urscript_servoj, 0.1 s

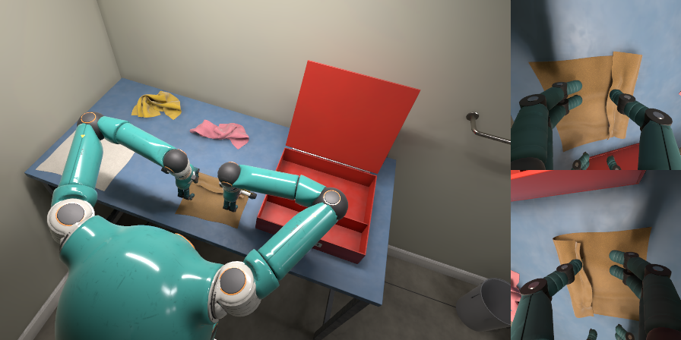R joints 114 59 -79 128 -97 84 95, 426 -89 72, 26 1 -97, -97 -1 -26, 37, tips 0 -28 146, 12 26 147, -12 27 146. L joints 108 55 -72 130 -100 91 100, 411 76 71, 27 0 -96, 96 1 27, 37, tips 0 28 146, 12 -27 146, -12 -27 147. Torso joints 415. Base. Camera -148 -302 1053, 59 16 -79, 35 -94 7
servoj([1.9813, 1.0305, -1.3799, 2.2393, -1.6969, 1.4581, 1.6595]) # right
rq_move(181) # right
set_thumb([0.000, -0.028, 0.146]) # right
set_index([0.012, 0.026, 0.147]) # right
set_middle([-0.012, 0.027, 0.146]) # right
servoj([1.8795, 0.9612, -1.2500, 2.2739, -1.7446, 1.5820, 1.7378]) # left
rq_move(180) # left
set_thumb([0.000, 0.028, 0.146]) # left
set_index([0.012, -0.027, 0.146]) # left
set_middle([-0.012, -0.027, 0.147]) # left
set_torso([0.415])
set_base([0.000, 0.000, 0.0000])

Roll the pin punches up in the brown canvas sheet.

servoj([2.0045, 1.0397, -1.3669, 2.2449, -1.5705, 1.4633, 1.6480]) # right
rq_move(180) # right
servoj([1.8784, 0.9922, -1.2103, 2.2739, -1.6108, 1.5860, 1.7034]) # left
set_middle([-0.012, -0.027, 0.146]) # left
set_base([0.000, 0.000, -0.0001])
